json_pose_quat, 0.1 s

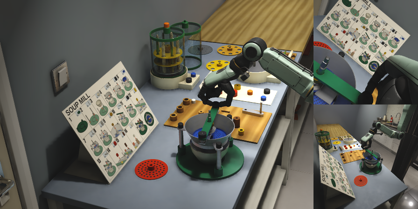R 565 35 167, 3 1 -100, 98 18 3, 9, tips 22 36 129, 24 75 130, 8 53 77, -14 50 69. Base. Camera -66 1457 1059, 46 -74 -49, -87 -50 -6
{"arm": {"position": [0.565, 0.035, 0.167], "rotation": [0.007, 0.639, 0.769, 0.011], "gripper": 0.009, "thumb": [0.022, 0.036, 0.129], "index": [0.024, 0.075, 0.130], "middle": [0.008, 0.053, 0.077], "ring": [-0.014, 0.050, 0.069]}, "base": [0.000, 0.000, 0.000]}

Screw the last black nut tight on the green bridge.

{"arm": {"position": [0.564, 0.035, 0.167], "rotation": [0.008, 0.728, 0.685, 0.010], "gripper": 0.000, "thumb": [0.024, 0.046, 0.125], "index": [0.026, 0.065, 0.126], "middle": [0.008, 0.054, 0.076]}}
